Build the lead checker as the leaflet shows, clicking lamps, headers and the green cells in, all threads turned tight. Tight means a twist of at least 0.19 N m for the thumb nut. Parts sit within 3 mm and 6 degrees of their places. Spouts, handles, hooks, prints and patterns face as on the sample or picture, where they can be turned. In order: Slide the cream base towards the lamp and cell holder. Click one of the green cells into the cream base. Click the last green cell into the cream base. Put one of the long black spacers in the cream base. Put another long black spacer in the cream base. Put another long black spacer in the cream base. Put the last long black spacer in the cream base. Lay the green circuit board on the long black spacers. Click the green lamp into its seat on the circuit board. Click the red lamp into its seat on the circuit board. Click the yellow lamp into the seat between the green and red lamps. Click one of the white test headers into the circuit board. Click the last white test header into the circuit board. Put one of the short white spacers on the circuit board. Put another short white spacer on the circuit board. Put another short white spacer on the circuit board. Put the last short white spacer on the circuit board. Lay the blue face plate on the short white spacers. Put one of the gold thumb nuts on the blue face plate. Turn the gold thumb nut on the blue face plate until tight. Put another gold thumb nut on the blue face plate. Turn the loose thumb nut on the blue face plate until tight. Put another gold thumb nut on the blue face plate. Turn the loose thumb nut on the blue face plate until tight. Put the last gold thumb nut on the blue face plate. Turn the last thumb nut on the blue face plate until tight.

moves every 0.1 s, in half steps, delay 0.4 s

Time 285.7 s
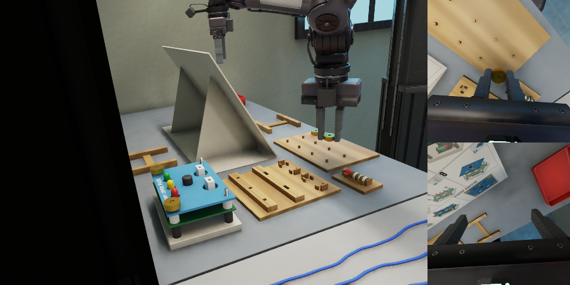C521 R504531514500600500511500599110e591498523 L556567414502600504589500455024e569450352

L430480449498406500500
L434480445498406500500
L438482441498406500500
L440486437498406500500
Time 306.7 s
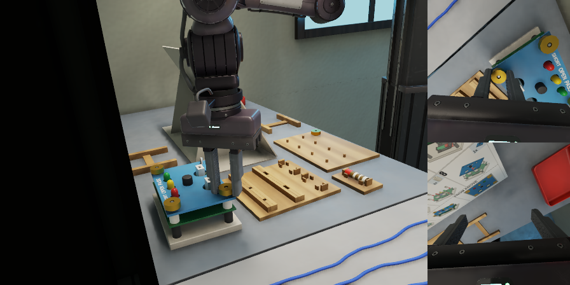C521 R504531514500600500511500599110e591498523 L499565361500600500409500542025e561453355

L502498502500618500500
L502496502500618500500
L502496502500618500500
L502496502500616498500
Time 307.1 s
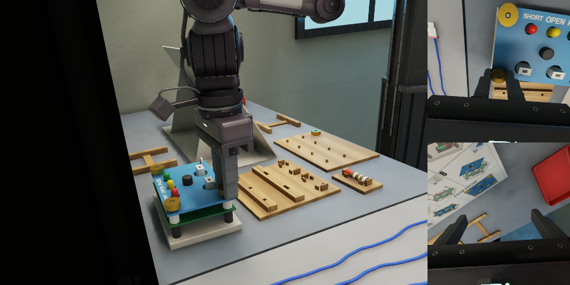C521 R505531514500600500511500599110e591498523 L499565361500600500474500597025e559451355

L502496502500618498500
L502496502500618500500e486488501
L502496502500618500500
L502496502500618500500
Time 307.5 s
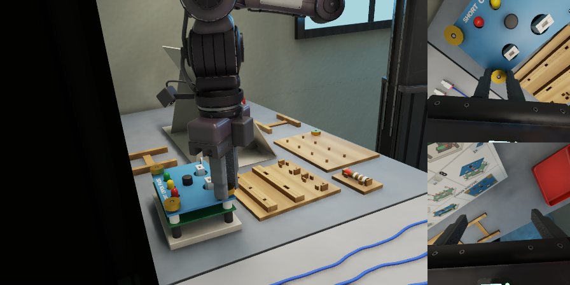C521 R504531514500600500511500599110e591498523 L499565361500600500560500580025e558449355

L502496502500616500500
L502496502500616500500
L502496502500618500500
L502496502500618500500
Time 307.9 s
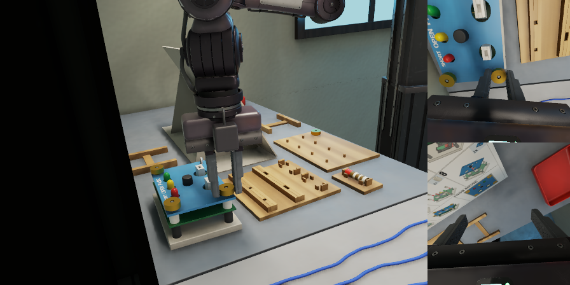C521 R504531514500600500511500599110e591498523 L499565361500600500600500503024e556447355

L504496502500618500500
L504496502498618500500
L504496502498618500500
L504496502500618500500e486490503
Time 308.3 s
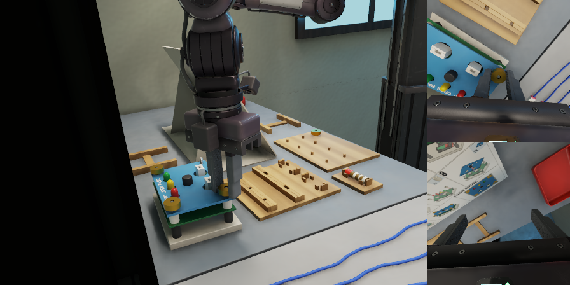C521 R504531514500600500511500599110e591498523 L499565361500600500565500424024e555445355

L504496502500618498500
L502496502498616498500
L502496502500618500510
L502496502500618500500
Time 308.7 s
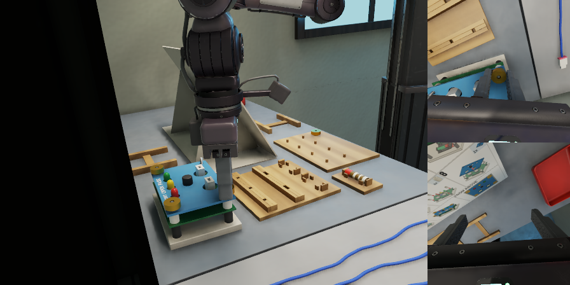C521 R504531514500600500511500599110e591498523 L499565361500600500481500402024e554444355

L502496502500608500507
L502496502500568500500
L504496502500524500500
L504498500
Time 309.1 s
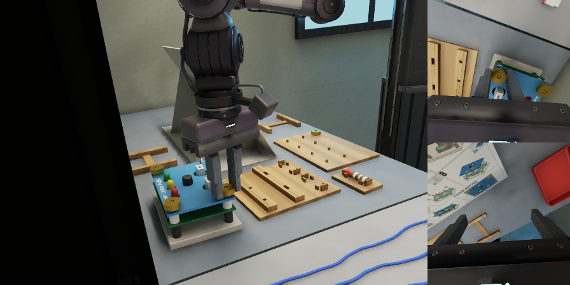C521 R504531514500600500511500599110e591498523 L499565361500600500412500453024e552442355

L502498500500492500500
L502498502500450500500
L502498502500404500500
L504498500500386500500
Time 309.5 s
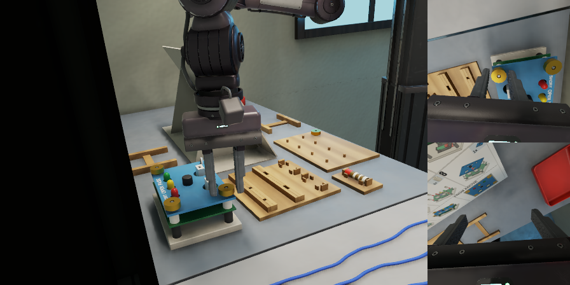C521 R504531514500600500511500599110e591498523 L499565361500600500400500493031e551441355

L504498500500384500500
L502498502500382500500e502506502
L502498502498382500500
L502498502498382502500
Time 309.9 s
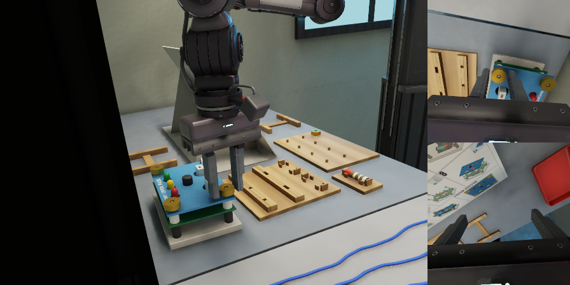C521 R504531514500600500511500599110e591498523 L499565361500600500415500447031e551442355

L502498502500382502500
L502496500500382500500
L504498502500384500500
L502498502500384502500
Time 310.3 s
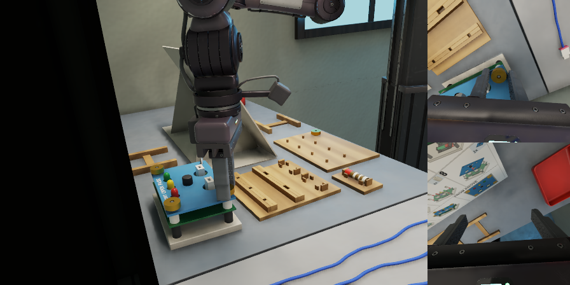C521 R504531514500600500511500599110e591498523 L499565361500600500488500401031e553443355

L502498502500382502500
L502498502500382500500e498506504
L502498502500382500500
L502496500500382500500
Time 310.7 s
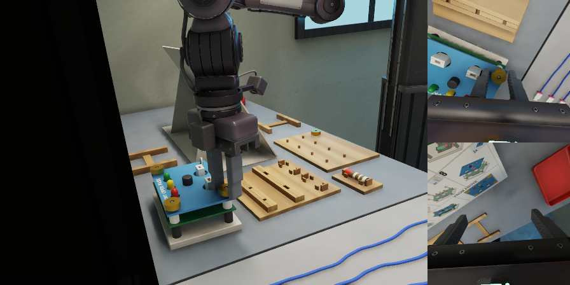C521 R504531514500600500511500599110e591498523 L499565361500600500577500437031e555446355

L504498502500384500500
L502498502500384500500
L502498502500382500500
L502498502500382500500
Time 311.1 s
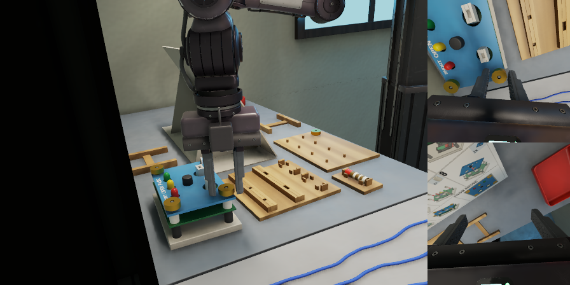C521 R504531514500600500511500599110e591498523 L499565361500600500599500511031e556446355

L502498502500382500500
L502498502500382500500
L502498502500384502500e502508502
L504498500498384502500
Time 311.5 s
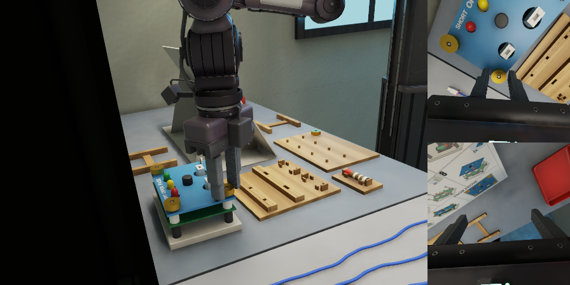C521 R504531514500600500511500599110e591498523 L499565361500600500554500584031e557449355

L504496500500382500481
L502498502500382500500
L502498502500390500469
L502498502500432500500
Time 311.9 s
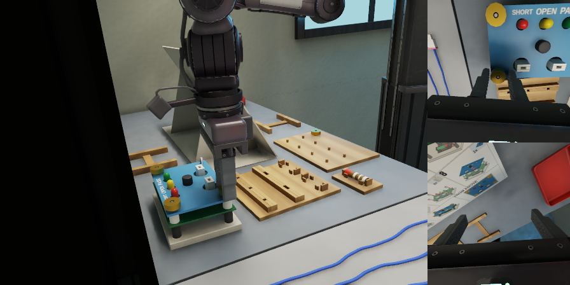C521 R504531514500600500511500599110e591498523 L499565361500600500468500595031e559451355

hold
hold
L502498502500500502500
hold
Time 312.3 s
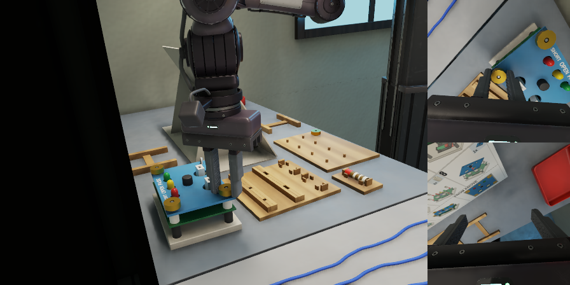C521 R504531514500600500511500599110e591498523 L499565361500600500409500541025e561454356

hold
L502498502500548500500
L502498502500594500500
L502496502500610500500
L502496502500610500500
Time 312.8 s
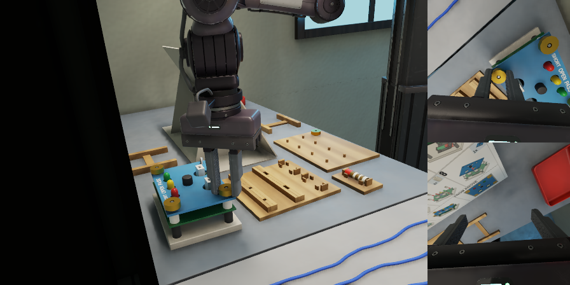C521 R504531514500600500511500599110e591498523 L499565361500600500407500537023e561454356

L502496502500610500500e486486499
L502496502500610500500
L502496502500610500500
L502496502500612500500
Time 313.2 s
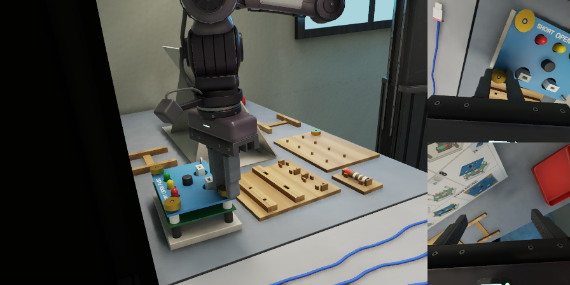C521 R504531514500600500511500599110e591498523 L499565361500600500450500587023e560453355

L502496502500612498500
L502496502500610498500
L502496502500610500500
L502496502500610500500
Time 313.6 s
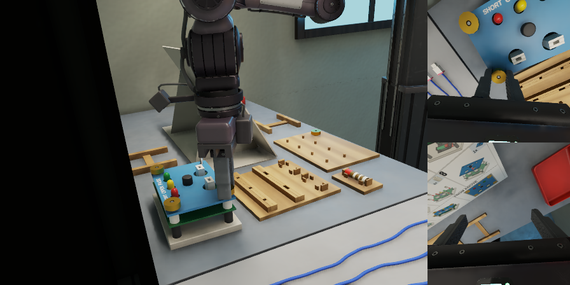C521 R504531514500600500511500599110e591498523 L499565361500600500531500595023e558450355

L502496502500610500500
L502496502500612500500
L502496502500612500500
L502496502500610500500e484492503
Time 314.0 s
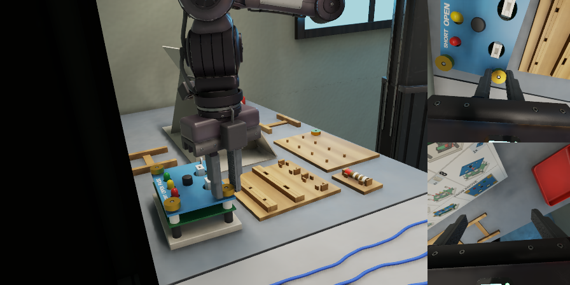C521 R504531514500600500511500599110e591498523 L499565361500600500592500540023e557448355

L502496502500610500500
L502496502500612500500
L502496502500612500500
L502496502500612500500
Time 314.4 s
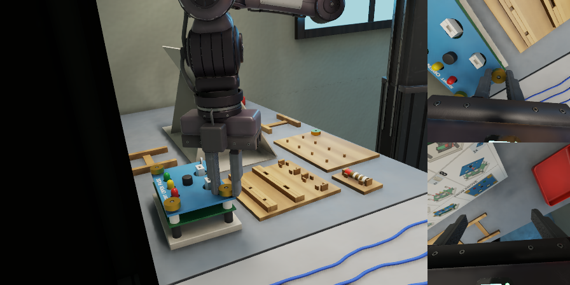C521 R504531514500600500511500599110e591498523 L499565361500600500591500458023e556446355

L502496502500614500500
L504496502500606500500
L504496502500568500500
hold
